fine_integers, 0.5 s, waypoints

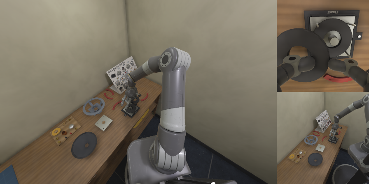R 564 98 104, -7 9 -99, -61 79 11, 22, tips 0 -26 160, 30 99 174, 0 19 160, -30 99 174. Base. Camera 17 141 864, 64 -13 -75, -20 -98 0
56433,9765,10415,10004,-29354,-1609,2160,0,-2575,16009,3034,9910,17394,0,1915,16030,-3034,9929,17393,0,0,0

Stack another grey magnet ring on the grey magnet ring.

48928,16389,10200,10751,-28893,-2133,701,0,-375,14409,3034,9490,17573,0,-886,14338,-3034,9588,17515,25,0,2
